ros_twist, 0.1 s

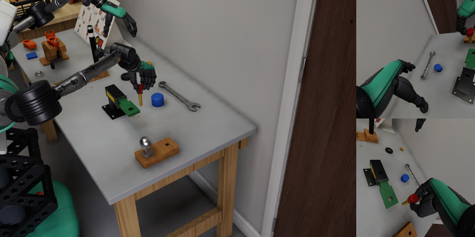R 580 -182 217, -1 0 -100, 71 71 -1, 15, tips 15 34 123, 16 69 125, 3 60 124, -12 58 122, -27 60 109. L 601 115 302, 0 0 -100, -90 43 0, 96, tips 15 12 123, 21 -106 124, 4 -106 125, -13 -107 122, -28 -104 102. Base. Camera 286 -1305 946, 29 74 -61, 92 -39 -4

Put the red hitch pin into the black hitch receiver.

right_twist: {linear: {x: -0.075, y: 0.217, z: 0.038}, angular: {x: 0.00, y: 0.00, z: 0.00}}
right_gripper: {position: 0.000}
right_thumb: {thumb_x: 0.000, thumb_y: 0.000, thumb_z: 0.000}
right_index: {index_x: 0.000, index_y: 0.000, index_z: 0.000}
right_middle: {middle_x: 0.000, middle_y: 0.000, middle_z: 0.000}
right_ring: {ring_x: 0.000, ring_y: 0.000, ring_z: 0.000}
right_little: {little_x: 0.000, little_y: 0.000, little_z: 0.000}
left_twist: {linear: {x: 0.000, y: 0.000, z: 0.000}, angular: {x: 0.00, y: 0.00, z: 0.00}}
left_gripper: {position: 0.096}
left_thumb: {thumb_x: 0.000, thumb_y: 0.000, thumb_z: 0.000}
left_index: {index_x: 0.000, index_y: 0.000, index_z: 0.000}
left_middle: {middle_x: 0.000, middle_y: 0.000, middle_z: 0.000}
left_ring: {ring_x: 0.000, ring_y: 0.000, ring_z: 0.000}
left_little: {little_x: 0.000, little_y: 0.000, little_z: 0.000}
cmd_vel: {linear: {x: 0.000, y: 0.000}, angular: {z: 0.00}}
